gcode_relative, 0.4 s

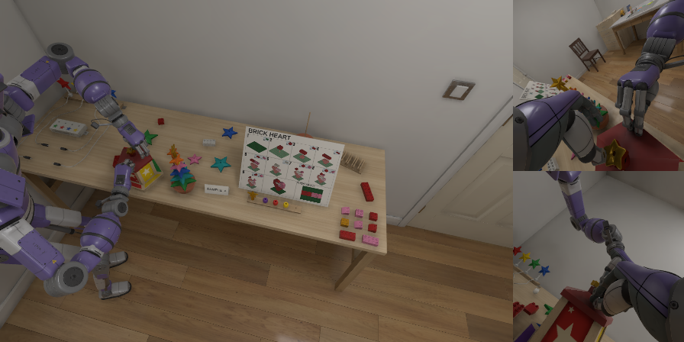R 381 70 889, 30 77 -57, 20 53 82, 0, tips 15 48 122, 24 53 126, 7 53 126, -10 41 61. L 436 103 929, 1 1 -100, -60 80 0, 47, tips 8 -13 124, 24 -75 125, 6 -76 125, -10 -41 66. Base. Camera 621 -831 1909, 21 55 -80, 94 -34 2

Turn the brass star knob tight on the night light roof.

T2 G91 G1 X-25.1 Y-7.6 Z-0.4 A0.0 B0.0 C0.0 S39.0
T2 M100 (thumb) 3.3 -3.1 -0.5
